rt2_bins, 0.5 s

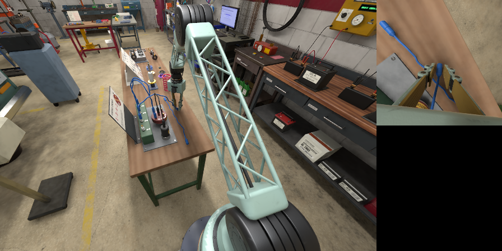R 963 -72 840, -4 4 -100, -67 -74 -1, 30. Camera 55 181 1585, 65 -25 -72, -36 -93 0

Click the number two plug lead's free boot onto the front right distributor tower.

0 127 129 127 128 127 128 255
